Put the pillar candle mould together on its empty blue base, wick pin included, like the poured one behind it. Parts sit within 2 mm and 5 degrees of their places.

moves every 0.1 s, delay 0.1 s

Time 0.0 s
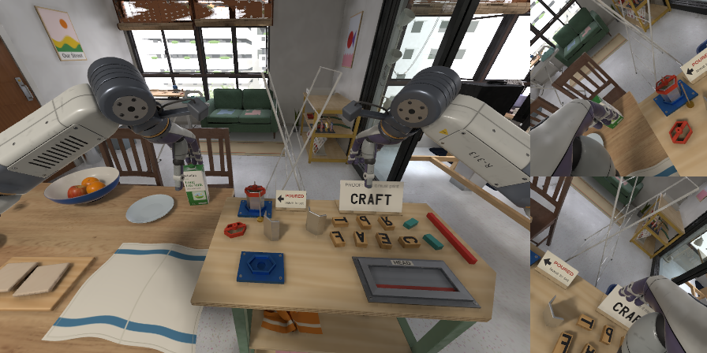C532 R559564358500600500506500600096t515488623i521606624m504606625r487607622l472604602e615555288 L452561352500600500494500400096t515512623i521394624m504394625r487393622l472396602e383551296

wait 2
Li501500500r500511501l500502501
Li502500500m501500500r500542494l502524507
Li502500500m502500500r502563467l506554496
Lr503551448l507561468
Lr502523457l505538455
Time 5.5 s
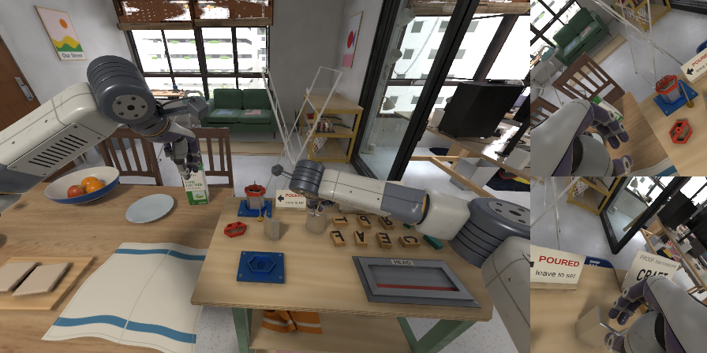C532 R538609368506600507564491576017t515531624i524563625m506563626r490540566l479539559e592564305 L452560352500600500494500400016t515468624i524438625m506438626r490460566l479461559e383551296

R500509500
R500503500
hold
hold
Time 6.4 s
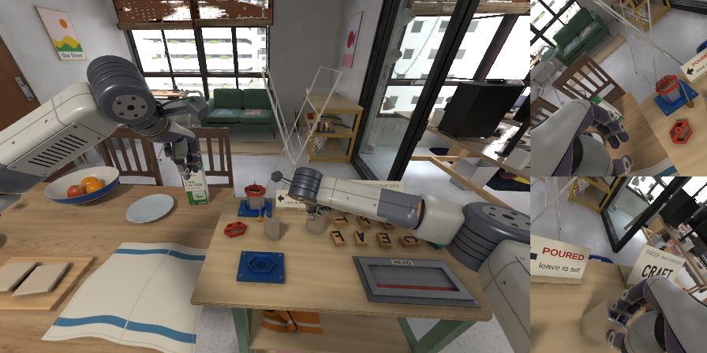C532 R538612368505600506564492576006t515536625i524557625m506556626r490540566l479539559e592566305 L452560352500600500494500400016t515468624i524438625m506438626r490460566l479461559e383551296

Rt500505500i500494500
R500495500500499500500t500503499i500499500m500498499
R500485500500498500500t501507497i499498498m500497497r500500498l500500499
R496478495500495500500t501510496i499497498m500495497r500500497l500500497
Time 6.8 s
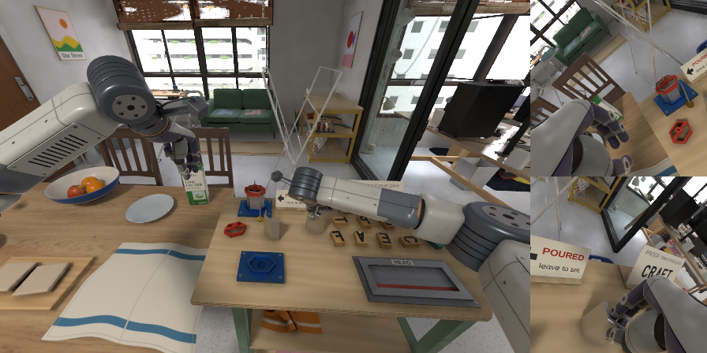C532 R538611368505600506564492577001t515538625i524554626m506554626r490540566l479539559e592564305 L452560352500600500494500400016t515468624i524438625m506438626r490460566l479461559e383551296

R489476486500491500500
R480482475500487500500i499495499r500500497l501500497
R472489466500486500500r500500497
R466494460500486500500i499495498l501501498e497488502
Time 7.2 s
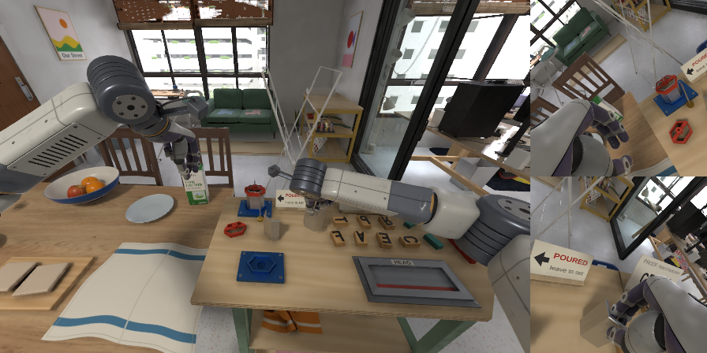C532 R532602361504600507552492585000t515539624i524554626m507553626r490540563l479539556e594560304 L452560352500600500494500400016t515468624i524438625m506438626r490460566l479461559e383551296

R464496458500486500500r500500497l500501498e493486504 Le499498499
R463496460499486500500e487488506
R460496463499485500500r500501497l500500498e484483507
R458495467499485500500e478482509
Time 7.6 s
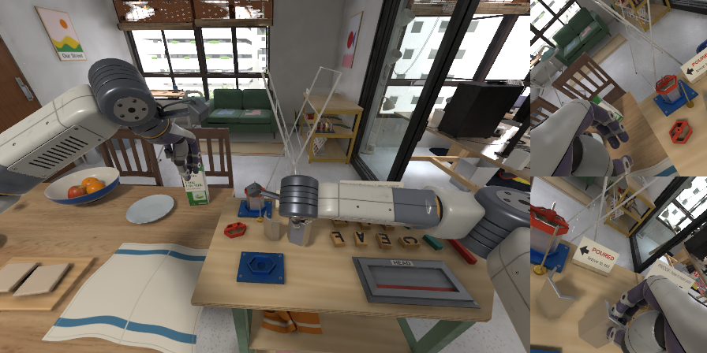C532 R517601344503600508534492594000t515539624i524554625m507553626r490540559l479540554e589555306 L452561352500600500494500400016t515468624i524438625m506438626r490460566l479461559e383551296

R457496471500486500500r500501498l500501498
R459498476500487501500
R465502481500488501500
R475506487500490500500m499495497r499501499l500501499
